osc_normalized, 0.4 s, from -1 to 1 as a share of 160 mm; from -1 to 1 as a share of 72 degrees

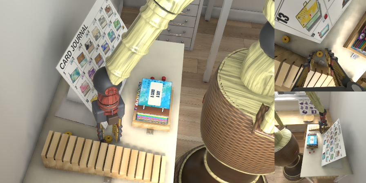R 432 361 827, 0 0 -100, -67 -74 0, 36. Camera 99 953 1876, 24 -59 -77, -90 -43 5

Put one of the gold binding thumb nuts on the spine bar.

[0.003, -0.004, -0.017, 0.000, 0.000, 0.000, 1.00]
